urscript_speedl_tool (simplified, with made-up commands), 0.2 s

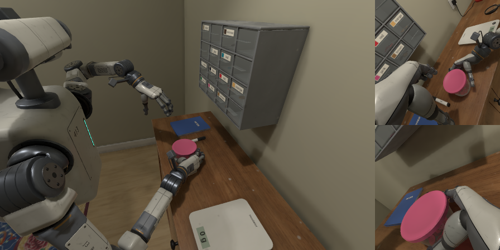R -7 547 597, -26 33 91, 96 -2 28, 96, tips 14 -23 117, 21 112 121, 4 115 120, -13 115 117, -28 109 99. L -132 364 651, 18 98 -4, -91 18 37, 96, tips 15 10 124, 21 -104 124, 4 -105 125, -13 -105 122, -28 -101 104. Camera 592, 0 55 84, 100 0 0

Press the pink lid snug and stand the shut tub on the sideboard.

right: speedl(in_tool([0.002, -0.001, -0.030, 0.00, 0.00, 0.00]), a=5)
right: rq_move(0)
right: set_thumb([0.008, -0.002, 0.000])
right: set_index([0.000, 0.000, 0.000])
right: set_middle([0.000, 0.000, 0.000])
right: set_ring([0.000, 0.000, 0.000])
right: set_little([0.000, 0.000, 0.000])
left: speedl(in_tool([0.000, 0.000, 0.000, 0.00, 0.00, 0.00]), a=5)
left: rq_move(0)
left: set_thumb([0.000, 0.000, 0.000])
left: set_index([0.000, 0.000, 0.000])
left: set_middle([0.000, 0.000, 0.000])
left: set_ring([0.000, 0.000, 0.000])
left: set_little([0.000, 0.000, 0.000])
